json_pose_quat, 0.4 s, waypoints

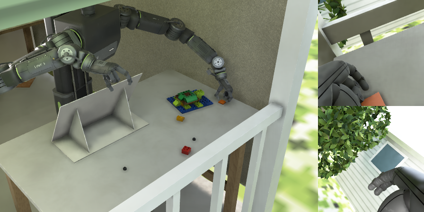R 468 -341 415, 48 13 -87, 84 22 50, 69, tips 13 -1 104, 20 80 105, 5 80 105, -8 34 55, -18 33 50. L 598 355 12, -7 -37 -93, -98 18 0, 25, tips 13 -13 91, 13 -65 91, 5 -37 63, -8 -34 55, -18 -33 50. Base. Camera 1178 -1262 1077, -43 72 -55, 86 51 0
{"right": {"position": [0.468, -0.341, 0.415], "rotation": [0.158, 0.589, 0.765, 0.204], "gripper": 0.069, "thumb": [0.013, -0.001, 0.104], "index": [0.020, 0.080, 0.105], "middle": [0.005, 0.080, 0.105], "ring": [-0.008, 0.034, 0.055], "little": [-0.018, 0.033, 0.050]}, "left": {"position": [0.598, 0.355, 0.012], "rotation": [0.147, 0.628, -0.754, 0.124], "gripper": 0.025, "thumb": [0.013, -0.013, 0.091], "index": [0.013, -0.065, 0.091], "middle": [0.005, -0.037, 0.063], "ring": [-0.008, -0.034, 0.055], "little": [-0.018, -0.033, 0.050]}, "base": [0.000, 0.000, 0.000]}

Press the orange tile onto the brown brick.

{"right": {"middle": [0.005, 0.081, 0.106]}, "left": {"position": [0.598, 0.355, -0.004], "rotation": [0.146, 0.627, -0.755, 0.124], "thumb": [0.013, -0.014, 0.091], "middle": [0.005, -0.036, 0.062], "ring": [-0.008, -0.033, 0.054]}}
